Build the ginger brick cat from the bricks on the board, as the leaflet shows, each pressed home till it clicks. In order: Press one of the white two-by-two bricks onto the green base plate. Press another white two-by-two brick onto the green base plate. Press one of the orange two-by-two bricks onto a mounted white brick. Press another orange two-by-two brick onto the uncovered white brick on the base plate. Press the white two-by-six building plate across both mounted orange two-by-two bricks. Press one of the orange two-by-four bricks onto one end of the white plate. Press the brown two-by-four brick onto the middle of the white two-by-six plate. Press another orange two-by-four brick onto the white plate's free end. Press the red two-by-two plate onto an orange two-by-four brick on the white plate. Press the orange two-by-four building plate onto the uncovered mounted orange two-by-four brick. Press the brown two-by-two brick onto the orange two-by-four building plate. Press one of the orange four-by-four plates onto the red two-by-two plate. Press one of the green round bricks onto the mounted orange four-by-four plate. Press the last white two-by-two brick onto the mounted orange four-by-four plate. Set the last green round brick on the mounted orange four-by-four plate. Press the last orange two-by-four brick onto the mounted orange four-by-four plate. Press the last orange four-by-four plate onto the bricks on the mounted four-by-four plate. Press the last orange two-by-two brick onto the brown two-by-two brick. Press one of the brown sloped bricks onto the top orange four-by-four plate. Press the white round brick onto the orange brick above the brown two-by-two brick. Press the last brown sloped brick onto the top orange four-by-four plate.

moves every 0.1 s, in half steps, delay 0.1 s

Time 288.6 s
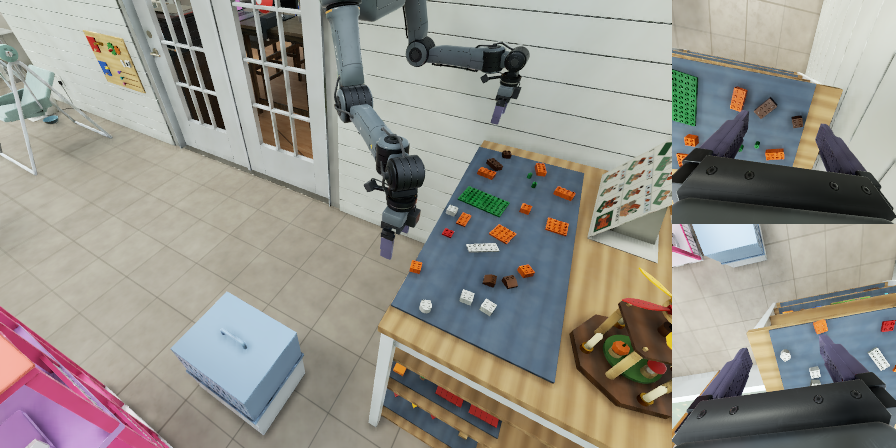C545 R535662393500600500552500585094e511609481 L657662559500600500552500585094e583615611

hold
E491499
E469496
E437492
E404488
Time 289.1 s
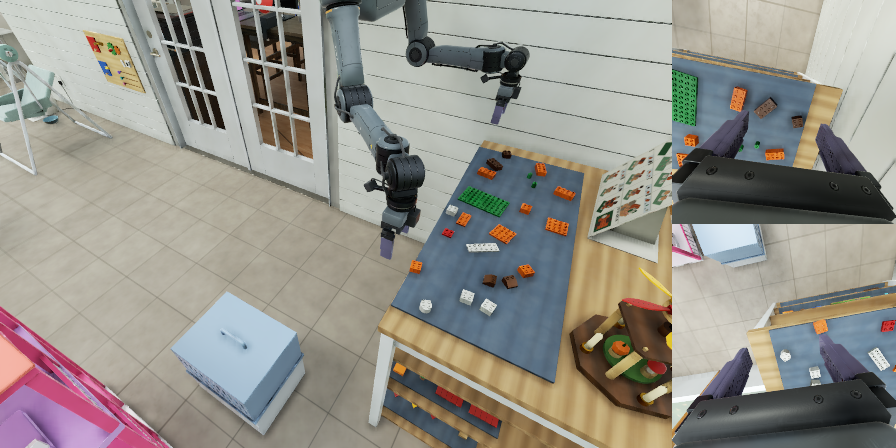C545 R535662393500600500552500585094e511609481 L657662559500600500552500585094e583615611

E377485
E361484
E359484
E370485
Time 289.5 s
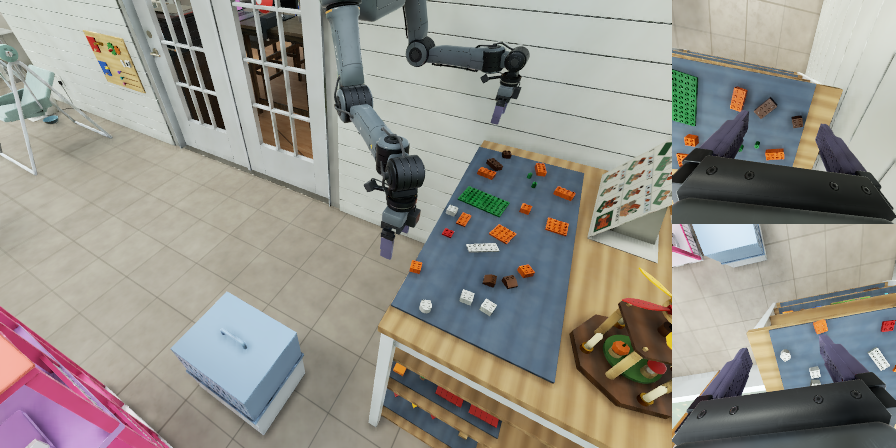C545 R535662393500600500552500585094e511609481 L657662559500600500552500585094e583615611

E392487
E425491
hold
hold
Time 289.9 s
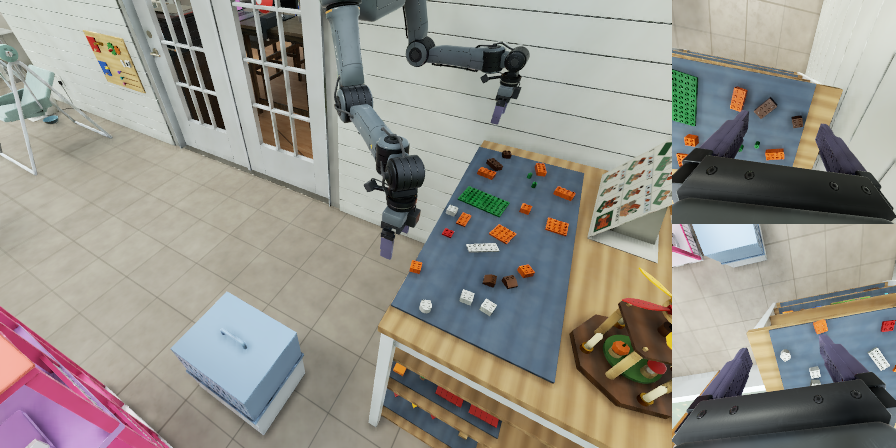C545 R535662393500600500552500585094e511609481 L657662559500600500552500585094e583615611

hold
hold
hold
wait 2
B500499498
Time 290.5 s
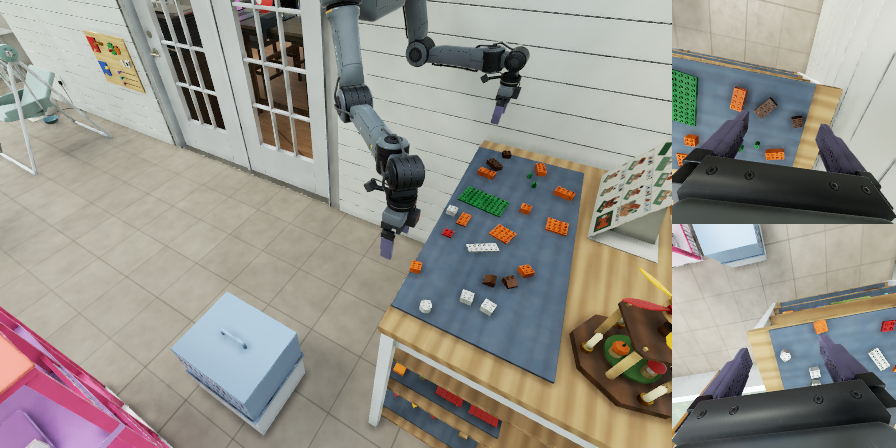C545 R535662393500600500552500585094e511609481 L657662559500600500552500585094e583615611

B501497493
B502493484
B503489475
B504486466
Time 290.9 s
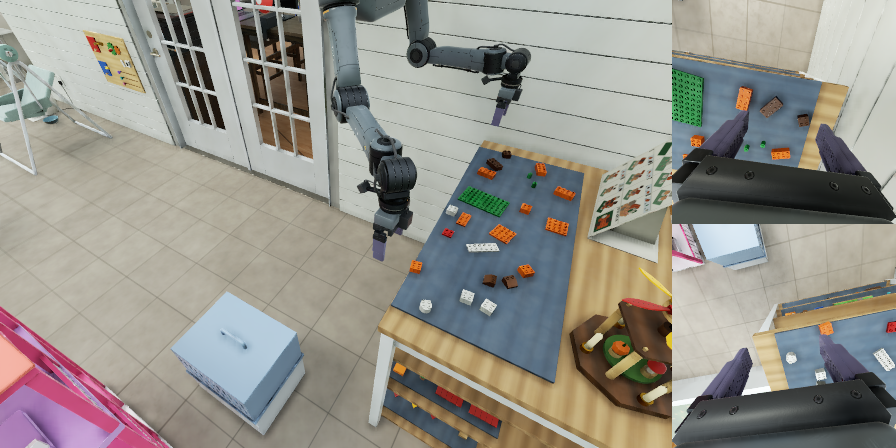C545 R526662390500600500556500583094e506609479 L655662550500600500556500583094e584615606

B505482458
B505479450
B505476443
B506473437
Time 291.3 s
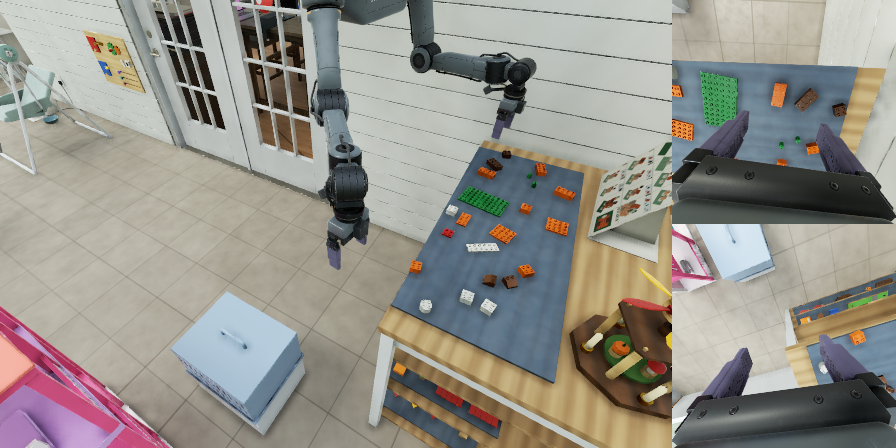C545 R495662383500600500568500574094e489609474 L647662523500600500568500573094e585615588

B507471432
B507469428
B507468424
B507467421
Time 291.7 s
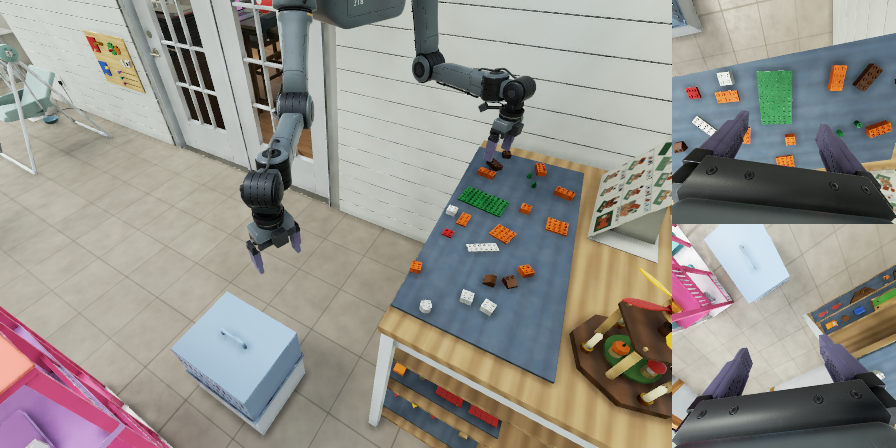C545 R449662382500600500582500557094e463609471 L627662484500600500582500557094e581615562

B507466420
B508465420
B508465420
B507466421
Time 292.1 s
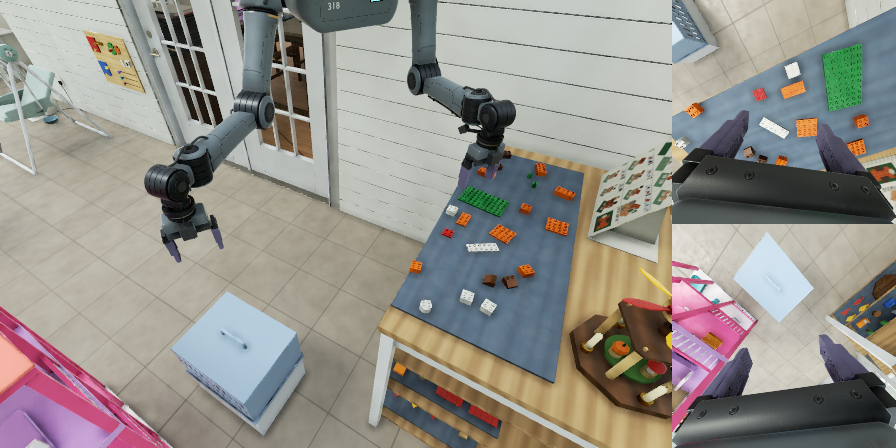C545 R398662392500600500594500535094e433609475 L596662447500600500594500535094e570615534

B507468424
B507470428
B506472432
B506473438
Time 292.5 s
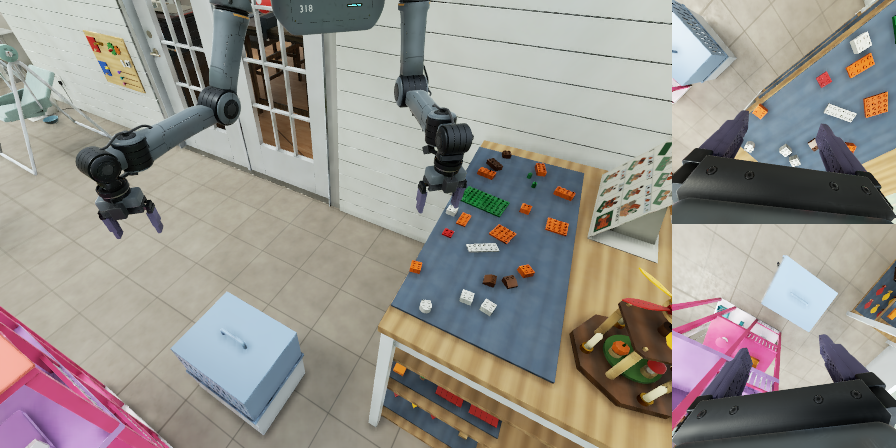C545 R355662412500600500599500513094e408609485 L560662422500600500599500513094e554615512

B506476444
B505479451
B504483458
B504486466
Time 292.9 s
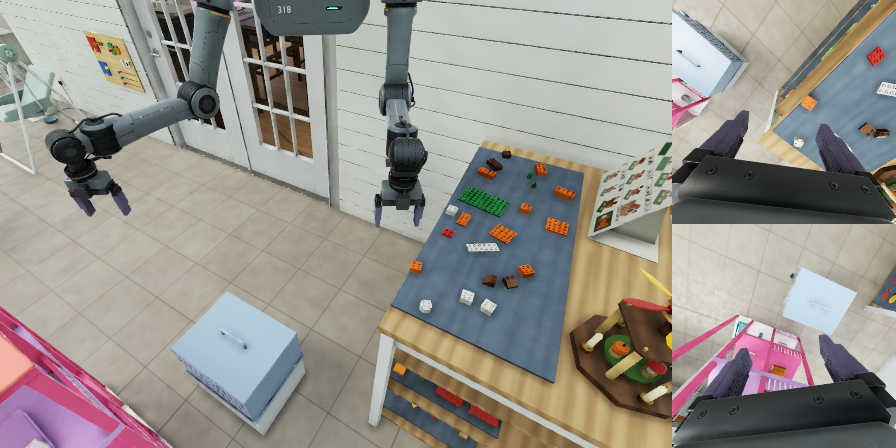C545 R328662431500600500600500498094e392609495 L533662409500600500600500498094e541615499

B503489475
B502493484
B501497493
hold
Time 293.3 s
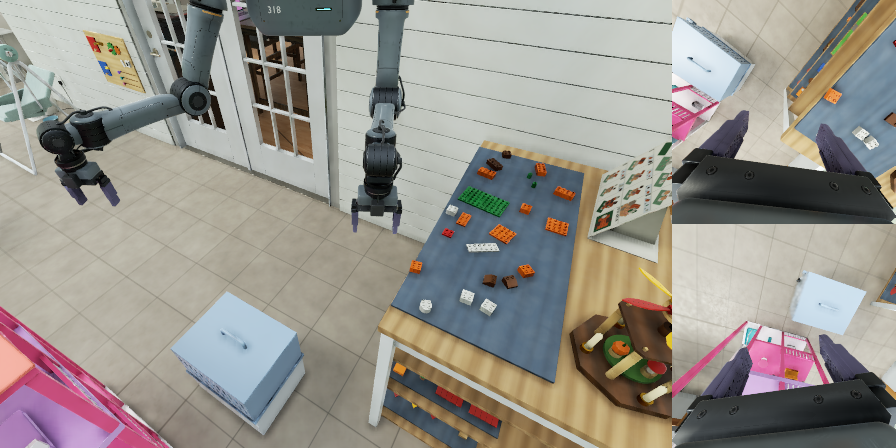C545 R319662439500600500600500492094e387609500 L522662406500600500600500492094e536615495

hold
hold
hold
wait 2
E507500
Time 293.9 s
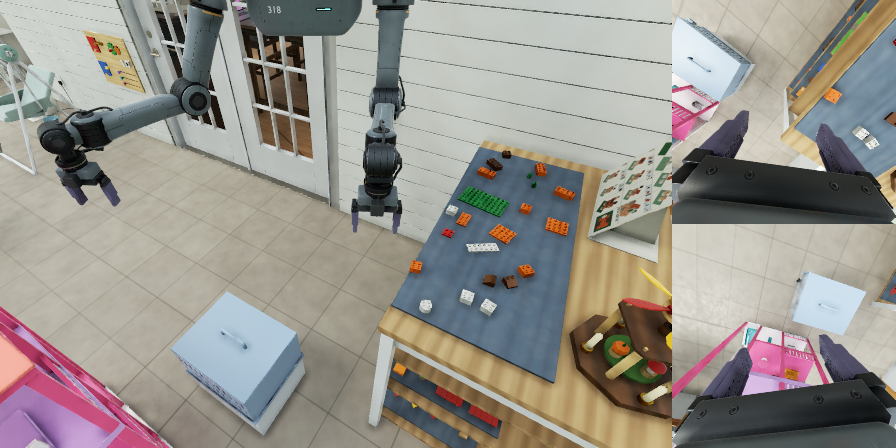C545 R320662439500600500600500492094e387609499 L523662406500600500600500492094e536615495

E522501
E544501
E568502
E591503
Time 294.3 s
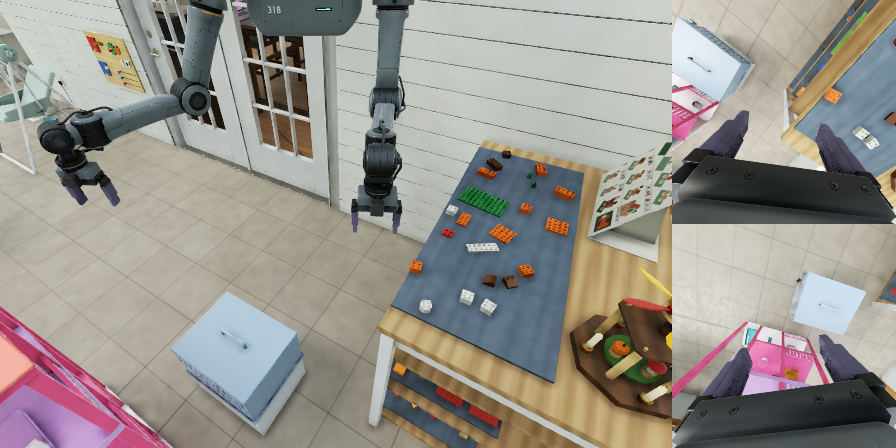C545 R320662439500600500600500492094e387609499 L523662406500600500600500492094e536615495

E612504
E632505
E649506
E662507
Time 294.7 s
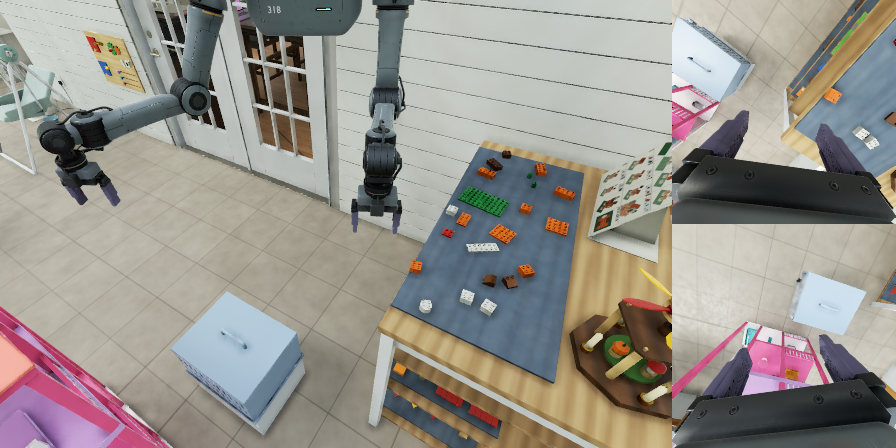C545 R320662439500600500600500492094e387609499 L523662406500600500600500492094e536615495

E672507
E679507
E682507
E680507
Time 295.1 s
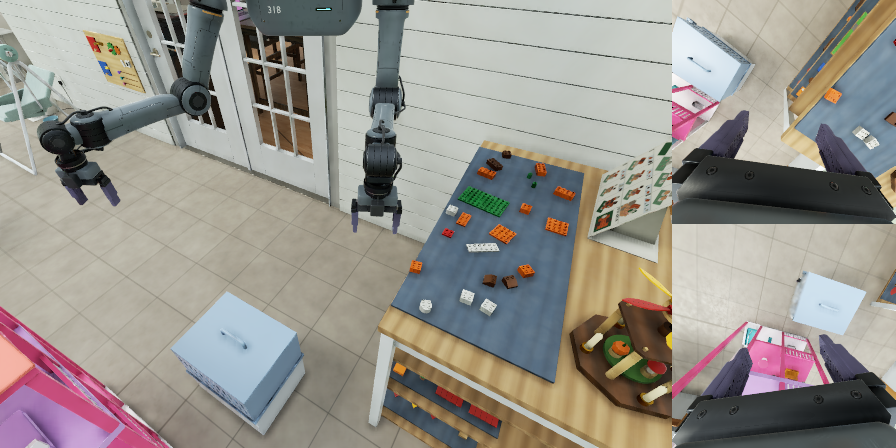C545 R320662439500600500600500492094e387609499 L523662406500600500600500492094e536615495

E675507
E666506
E654506
E638505
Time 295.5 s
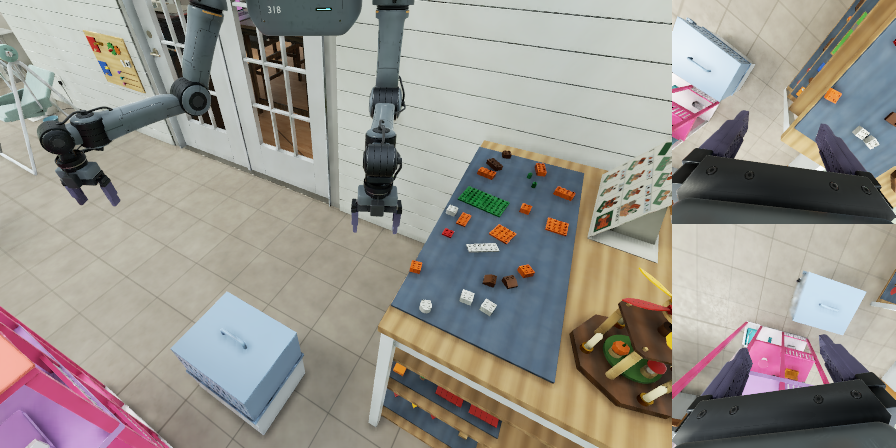C545 R320662439500600500600500492094e387609499 L523662406500600500600500492094e536615495

E620505
E598504
E575503
E550502
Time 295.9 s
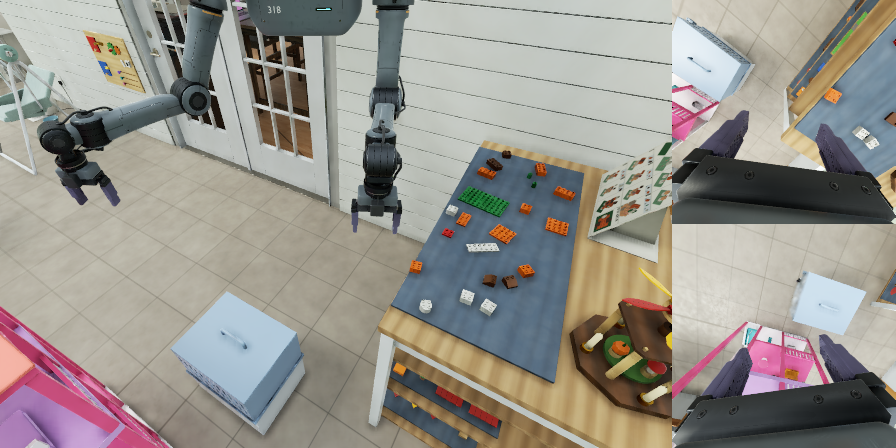C545 R320662439500600500600500492094e387609499 L523662406500600500600500492094e536615495

hold
hold
hold
hold
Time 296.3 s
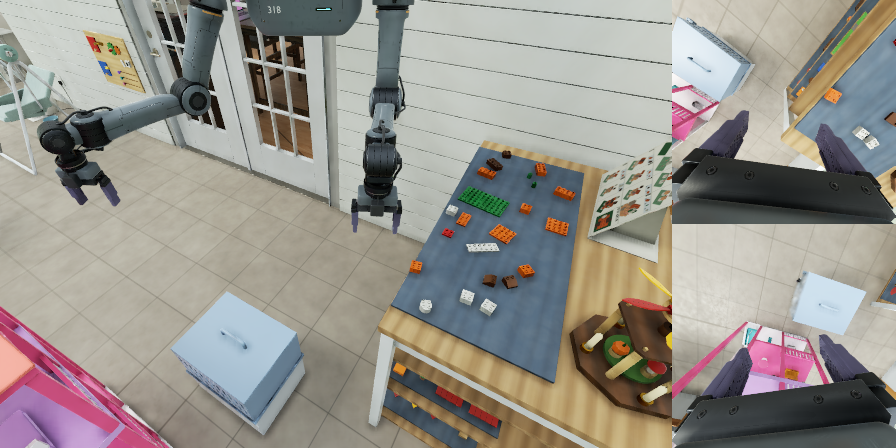C545 R320662439500600500600500492094e387609499 L523662406500600500600500492094e536615495

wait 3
L503494490500490500460
L507486480500478500460
L518478469500470500460
L529474465500466500500
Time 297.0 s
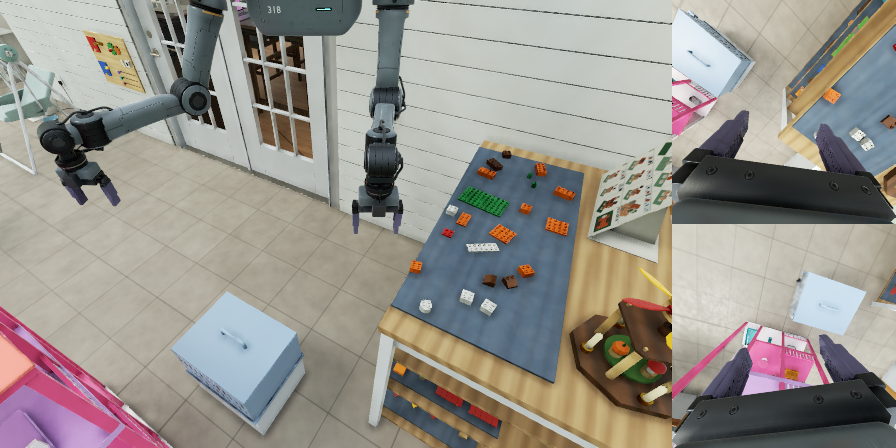C545 R320662439500600500600500492094e387609499 L524660403500600500600500503088e536614491

L543474462500464500468
L554474462500464500500
L564476465500464500500
L565478469500464500500
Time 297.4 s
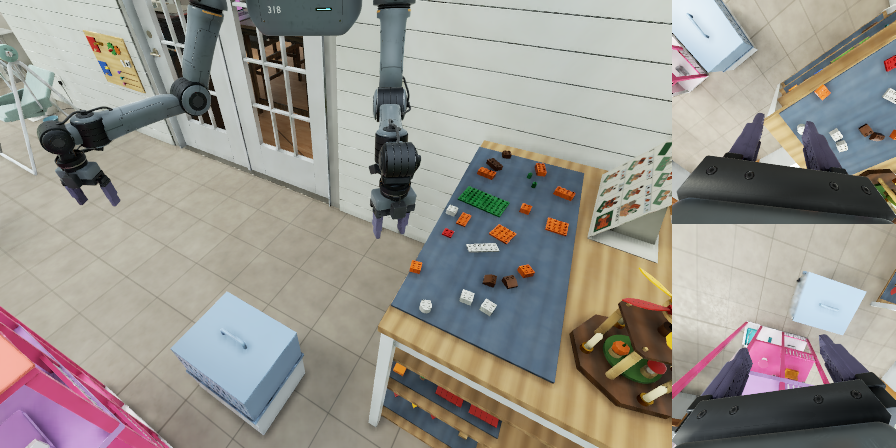C545 R320662439500600500600500492094e387609499 L534655395500600500595500530049e539611483

L566482472499464498500
L569482473499464498500
L572482476500466500500
L577484477500466500500
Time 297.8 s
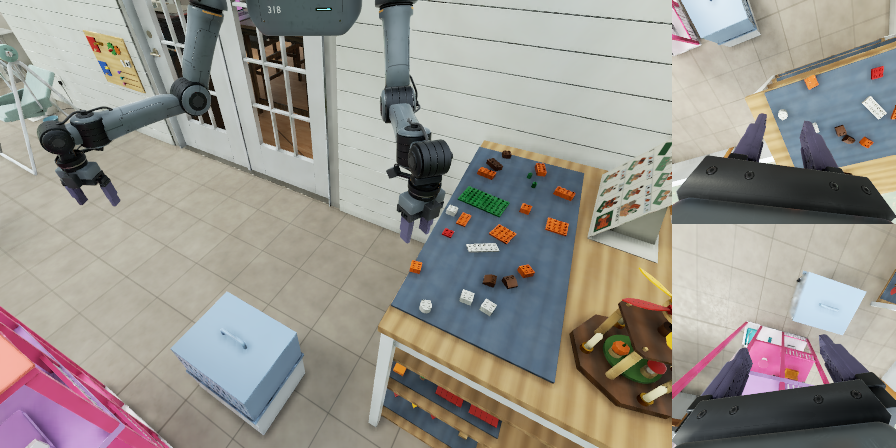C545 R320662439500600500600500492094e387609499 L549650388500600500583500555048e544608477

L585486476500468500500
L591486476500472500500
L595486479499472498500
L593488481499472498500
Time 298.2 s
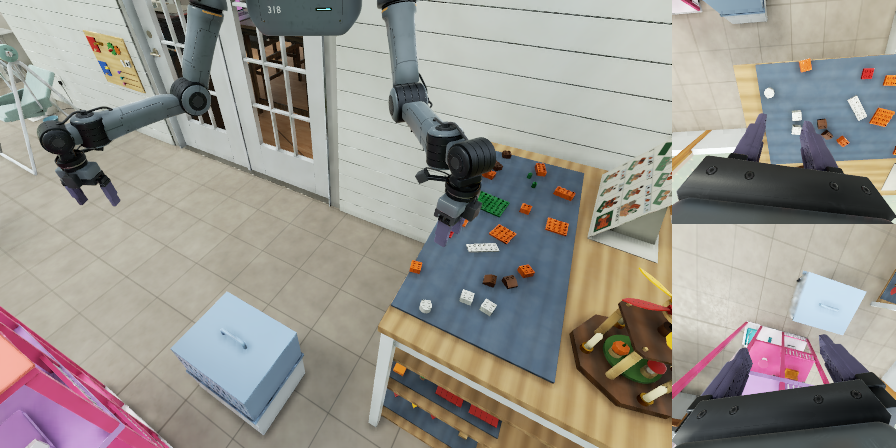C545 R320662439500600500600500492094e387609499 L568647383500600500568500573048e551603470

L582492485500472500500
L569496490500474500500
L551500498499480498500
L531504503499486498500
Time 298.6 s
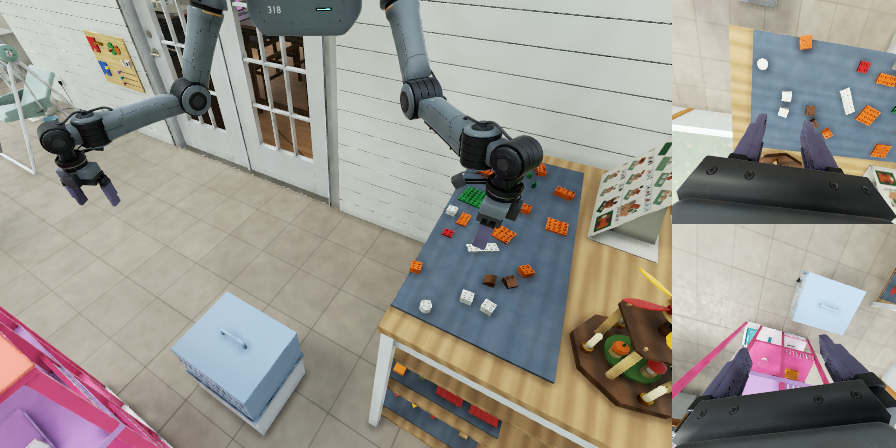C545 R320662439500600500600500492094e387609499 L585646381500600500552500586048e557598465

L513504501500492500500
hold
hold
L500500500
